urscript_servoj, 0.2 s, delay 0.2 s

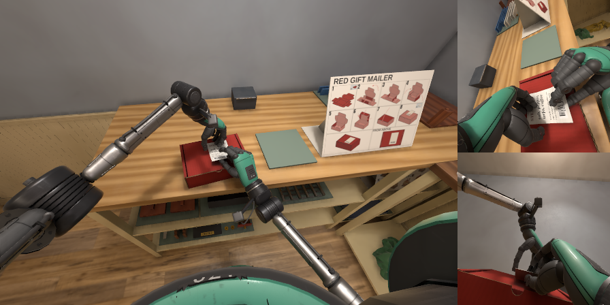R joints -14 16 -22 105 7 23 18, 451 -46 103, 78 55 -30, 39 -6 92, 11, tips 15 28 125, 15 64 125, 7 44 74, -10 40 66, -22 39 60. L joints 57 13 -55 77 55 -81 -12, 513 -18 92, -11 22 -97, -48 84 25, 41, tips 15 -19 124, 21 -75 125, 4 -75 126, -13 -75 122, -28 -77 109. Torso joints 355. Base. Head -9 47. Camera 91 -12 530, 65 -10 -75, -15 -99 0
servoj([-0.2410, 0.2714, -0.3753, 1.8412, 0.1144, 0.4048, 0.3155]) # right
rq_move(226) # right
set_thumb([0.015, 0.028, 0.125]) # right
set_index([0.015, 0.064, 0.125]) # right
set_middle([0.007, 0.044, 0.074]) # right
set_ring([-0.010, 0.040, 0.066]) # right
set_little([-0.022, 0.039, 0.060]) # right
servoj([1.0019, 0.2251, -0.9644, 1.3412, 0.9532, -1.4144, -0.2060]) # left
rq_move(147) # left
set_thumb([0.015, -0.019, 0.124]) # left
set_index([0.021, -0.075, 0.125]) # left
set_middle([0.004, -0.075, 0.126]) # left
set_ring([-0.013, -0.075, 0.122]) # left
set_little([-0.028, -0.077, 0.109]) # left
set_torso([0.355])
set_base([0.000, 0.000, 0.0000])
set_head([-0.1508, 0.8208])

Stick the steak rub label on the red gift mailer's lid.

servoj([-0.2611, 0.2738, -0.3733, 1.8575, 0.1137, 0.4072, 0.3112]) # right
rq_move(230) # right
set_thumb([0.016, 0.029, 0.125]) # right
set_little([-0.022, 0.039, 0.059]) # right
servoj([0.9979, 0.2222, -0.9691, 1.3270, 0.9511, -1.4082, -0.2128]) # left
rq_move(142) # left
set_thumb([0.015, -0.020, 0.124]) # left
set_index([0.021, -0.078, 0.126]) # left
set_middle([0.004, -0.075, 0.125]) # left
set_little([-0.028, -0.076, 0.109]) # left
